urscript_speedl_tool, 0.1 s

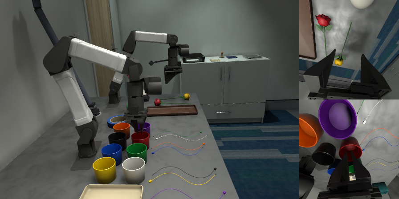R -63 385 777, -1 99 -16, 99 -1 -12, 13. L 79 330 1332, -2 100 -2, 2 2 100, 75. Camera 454, -2 32 95, 100 7 0

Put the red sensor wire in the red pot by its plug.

speedl(in_tool([-0.032, 0.007, -0.194, -0.26, 0.05, 0.04]), a=5) # right
rq_move(94) # right
speedl(in_tool([0.000, 0.000, 0.000, 0.00, 0.00, 0.00]), a=5) # left
rq_move(0) # left
